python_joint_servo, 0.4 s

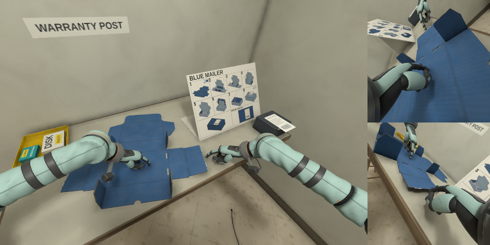R joints 28 59 -22 106 95 -60 6, 499 -236 9, 0 23 -97, 76 64 15, 0, tips 28 65 79, 26 94 101, 4 33 54. L joints 63 49 -56 100 87 -68 16, 521 92 14, 1 8 -100, -48 87 7, 0, tips 27 -66 79, 24 -92 102, 4 -34 54. Torso joints 207. Base. Head -10 30. Camera 170 -16 519, 75 -15 -64, -18 -98 3
right.servo_j([0.489, 1.037, -0.388, 1.842, 1.653, -1.040, 0.106])
right.gripper.move(0.000)
right.move_thumb(0.028, 0.065, 0.079)
right.move_index(0.026, 0.094, 0.101)
right.move_middle(0.004, 0.033, 0.054)
left.servo_j([1.093, 0.847, -0.977, 1.739, 1.523, -1.190, 0.277])
left.gripper.move(0.000)
left.move_thumb(0.027, -0.066, 0.079)
left.move_index(0.024, -0.092, 0.102)
left.move_middle(0.004, -0.034, 0.054)
torso.move(0.207)
base.move(0.000, 0.000, 0.000)
head.move(-0.179, 0.524)

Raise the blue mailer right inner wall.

right.servo_j([0.459, 1.008, -0.373, 1.811, 1.684, -1.004, 0.032])
right.move_index(0.024, 0.092, 0.102)
left.servo_j([1.102, 0.835, -0.992, 1.727, 1.518, -1.207, 0.291])
left.move_index(0.024, -0.094, 0.101)
